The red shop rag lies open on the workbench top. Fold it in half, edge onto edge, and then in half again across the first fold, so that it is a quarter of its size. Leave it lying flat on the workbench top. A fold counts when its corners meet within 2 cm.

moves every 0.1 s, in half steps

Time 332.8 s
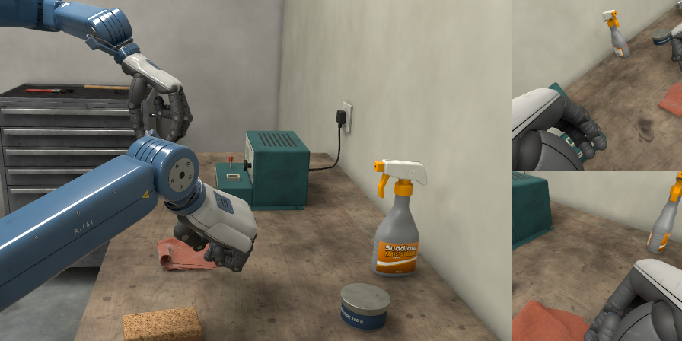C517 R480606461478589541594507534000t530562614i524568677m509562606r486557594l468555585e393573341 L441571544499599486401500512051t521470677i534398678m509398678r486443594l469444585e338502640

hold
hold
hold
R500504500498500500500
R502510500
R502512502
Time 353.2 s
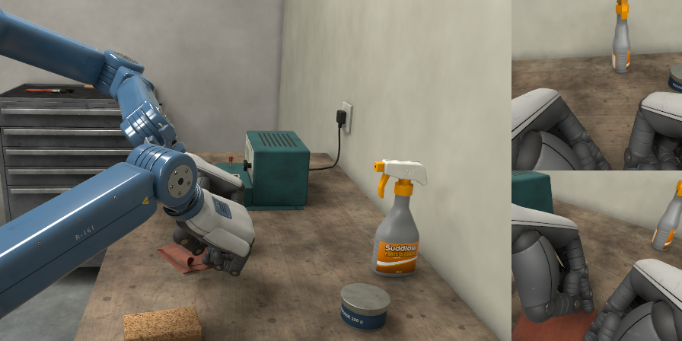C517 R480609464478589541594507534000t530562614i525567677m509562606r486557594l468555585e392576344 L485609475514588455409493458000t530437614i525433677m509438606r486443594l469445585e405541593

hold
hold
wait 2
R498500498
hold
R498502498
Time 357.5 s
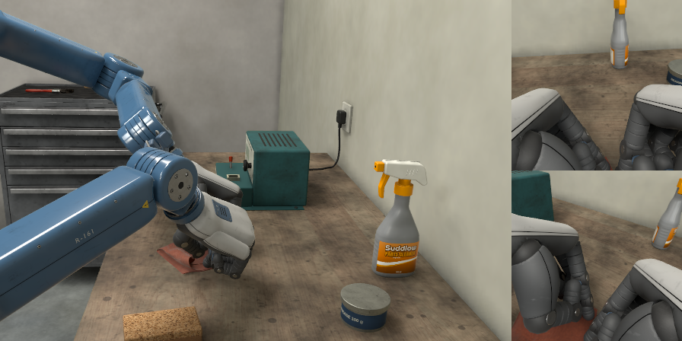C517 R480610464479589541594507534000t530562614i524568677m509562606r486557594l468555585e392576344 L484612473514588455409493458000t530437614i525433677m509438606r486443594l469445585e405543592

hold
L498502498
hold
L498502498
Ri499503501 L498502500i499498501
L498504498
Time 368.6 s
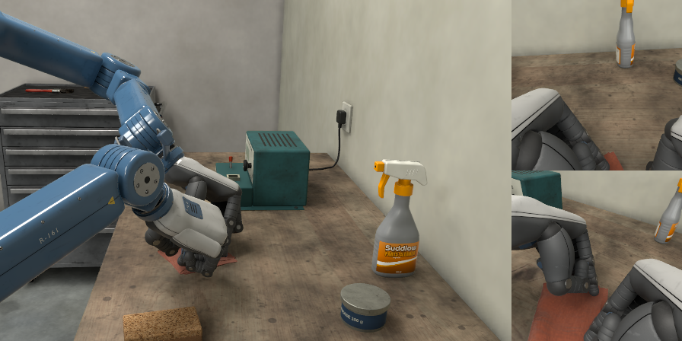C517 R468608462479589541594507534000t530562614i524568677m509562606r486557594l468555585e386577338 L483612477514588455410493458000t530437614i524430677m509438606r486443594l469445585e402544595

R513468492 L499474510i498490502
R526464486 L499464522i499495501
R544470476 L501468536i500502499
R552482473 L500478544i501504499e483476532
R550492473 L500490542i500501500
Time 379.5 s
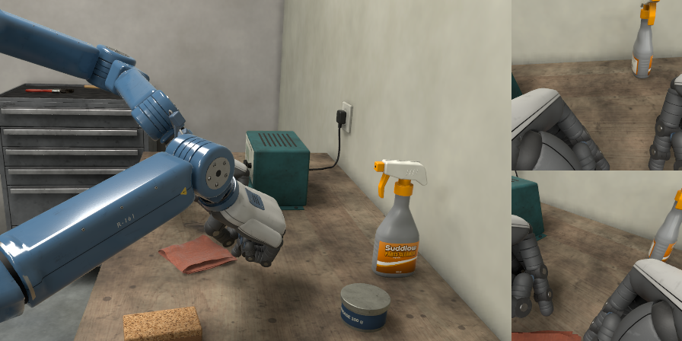C517 R493606467479589541594507534000t530562614i525568677m509562606r486557594l468555585e400573352 L487605490514588455410493458000t530437614i524432677m509438606r486443594l469445585e397539603

L499496510
hold
hold
hold
R495488495 L493488503502502500500e506488499
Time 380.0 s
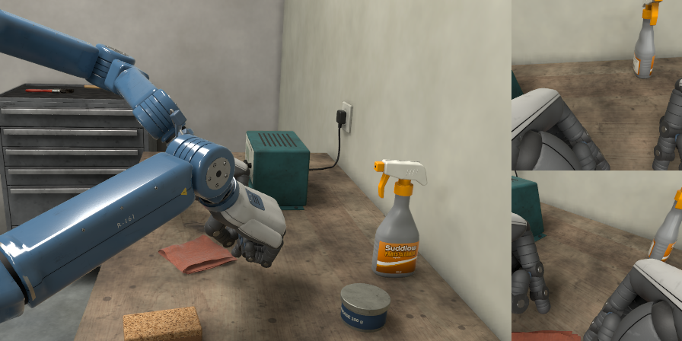C517 R493606467479589541594507534000t530562614i525568677m509562606r486557594l468555585e400573352 L487605491514588455410493458000t530437614i525433677m509438606r486443594l469445585e396538604

R492476489496502497500 L489476507504502501500e503482507
R487456478493502495500 L480454513508504501500e502468512
R480440469491502495500 L469438518510506501500
R474424458489504494500 L458424528514508502500
R467420449487504494500 L450422537518510503500
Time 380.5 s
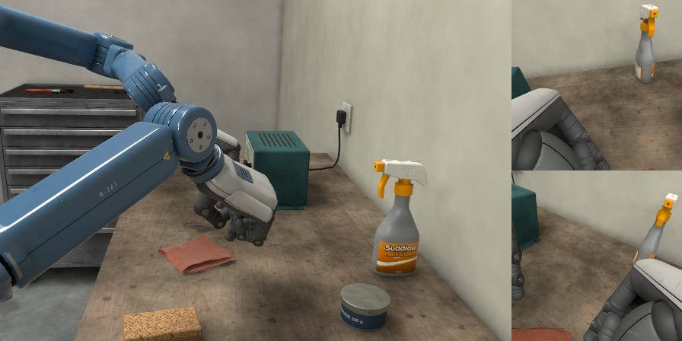C517 R489593460484592535595505530000t530562614i525568677m509562606r486557594l468555585e400569346 L480592497512592462408496461000t530437614i525433677m509438606r486443594l469445585e395530609

R464422440485504494500 L443422542520512503500e481444534
R463426436485504494500 L439428544520514505500e474444539
R459432432483506493500 L434436549520514505500e468446538
R458440429483506493500 L432442551520512505500
R458450429482504495500 L434450549520512505500
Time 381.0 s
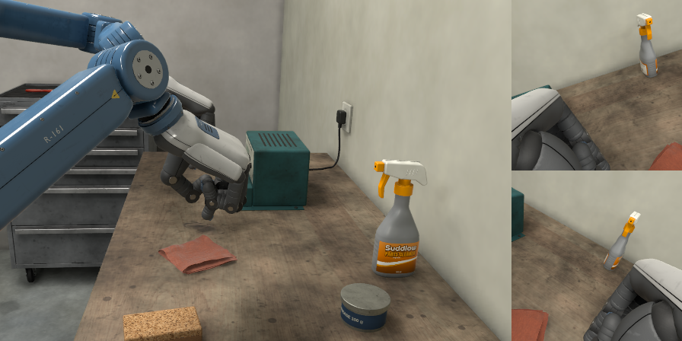C517 R479576443494597522597501524000t530562614i525568677m509562606r486557594l468555585e398560333 L464575511507597476404500471000t530437614i525433676m509438606r486443594l469445585e386516619

R461458434484502496500 L437458546518512505500
R467470445488502496500 L446470539516510504500
R474478454490502499500 L457478530512506504500
R482486467 L471486520508504503500
R489492478496500501500 L482492514506504503500
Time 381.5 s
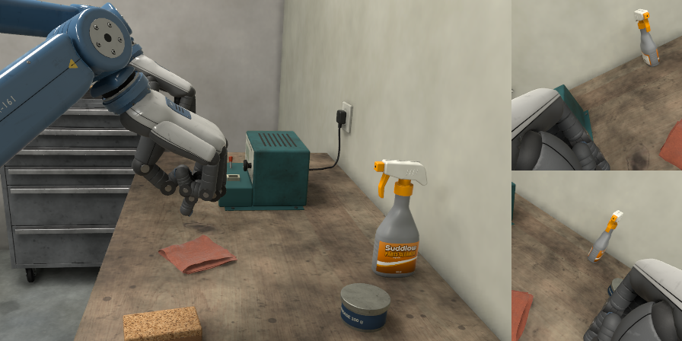C517 R473570431497599515598500522000t530562614i525568677m509562606r486557594l468555585e394554324 L453569520504599486403501477000t530437614i525433676m509438606r486443594l469445585e377511626

hold
R497498495
L496498497
hold
hold
hold
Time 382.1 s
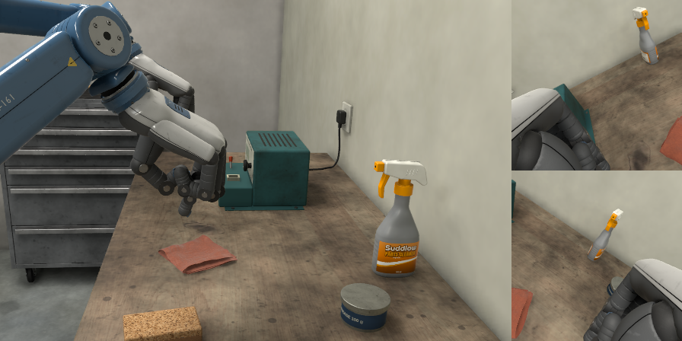C517 R473569430497599514597500522000t530562614i525568677m509562606r486557594l468555585e394554323 L452569520503599487402500478000t530437614i525433676m509438606r486443594l469445585e376510626

Lt500500503i499495502m500500501
Lt498502525i498479505m499499516r500501507l500501502
Lt495526554i500456507m498481547r499497536l501504520
Lt493558557i502435501m497439566r496460571l498486555
Lt494572533i504450497m498421551r494421568l492439565
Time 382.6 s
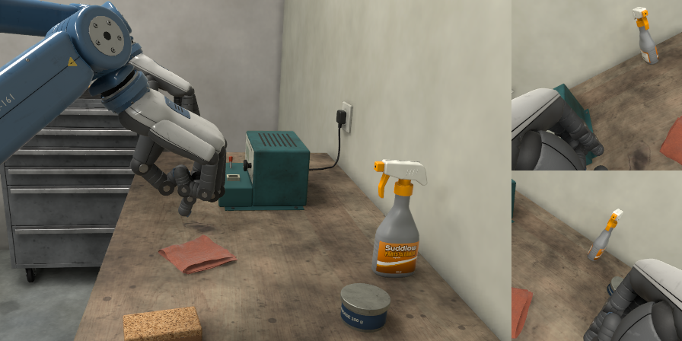C517 R473570430497599514597500522000t530562614i525568677m509562606r486557594l468555585e394554323 L452569520503599487402500478039t525463669i524387683m506418657r485438637l469449612e376510626

Lt497548508i503466494m499434521r497421537l491408537
Lt499522497i504483496r501447506l495432506
Lt499508498m500489499r501477497l499466491
Ll500489495
Ll499494497
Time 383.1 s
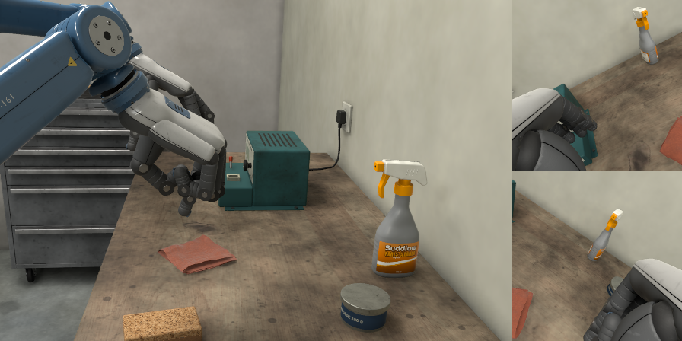C517 R473569430497599514597500522000t530562614i525568677m509562606r486557594l468555585e394554323 L452569520503599487402500478136t521515675i529354678m505351678r482351673l461355647e376510626

Rt500501503i499504501 Lr500499500
Rt498498525i498524505m499501515r500499506l501499501 Ll500499499
Rt495474554i500547506m498515545r499503536l501496520
Rt493441557i502561502m497556566r497531568l498514554
Rt494428533i502552496m498575553r495579568l492560565 Ll500500501
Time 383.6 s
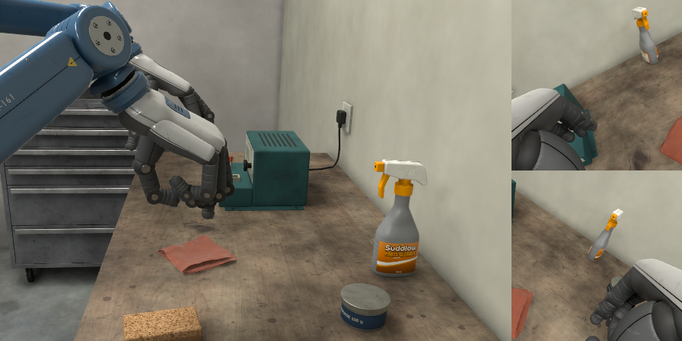C517 R473570430497599514597500522039t525537669i524615683m507580655r485561635l469552612e394554323 L452569520503599487402500478136t521515675i529354678m505351678r482350673l460353646e376510626

R496498497t497453508i504527496m499559523r498580539l491591536 Ll500499500
Rt499478497i505515496m500528502r500551508l494568506
Rt499491498m500516499r501521498l499535491
Rr500512498
Rm500507500r500509499l500506497
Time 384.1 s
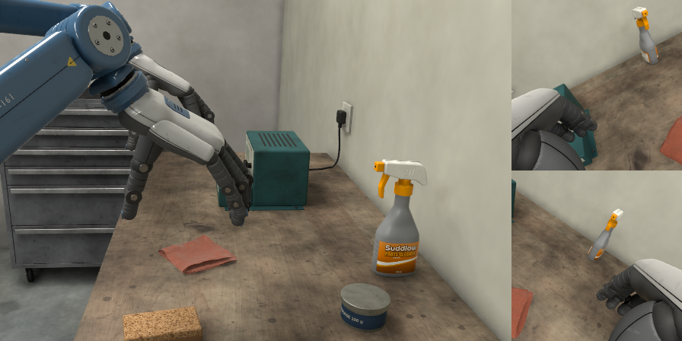C517 R473569430497599514597500522137t521485675i530648677m506647678r482646673l460645647e394554323 L452569520503599487402500478136t521515675i529354678m505351678r482350673l460352646e376510626

Ri500501500
hold
hold
hold
hold
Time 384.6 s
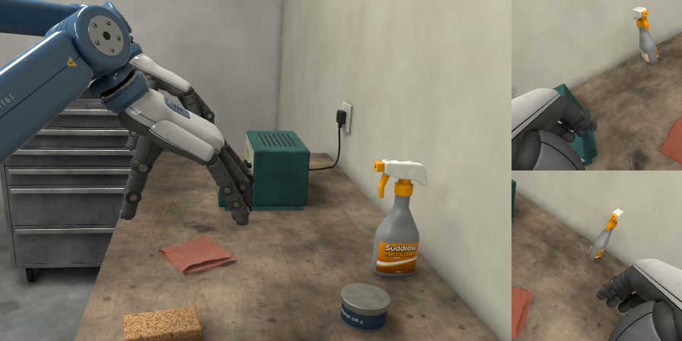C517 R473569430497599514597500522137t521484675i530649677m506649678r482650673l460646646e394554323 L452569520503599487402500478136t521515675i529354678m505351678r482350673l460352646e376510626

hold
hold
hold
hold
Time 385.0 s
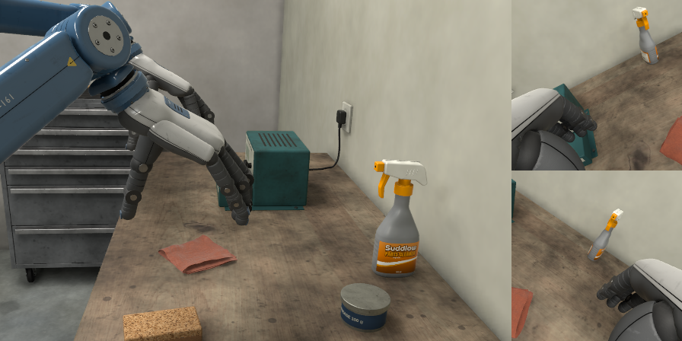C517 R473569430497599514597500522137t521484675i530649677m506649678r482650673l460646646e394554323 L452569520503599487402500478136t521515675i529354678m505351678r482350673l460352646e376510626

hold
hold
hold
hold
hold
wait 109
done
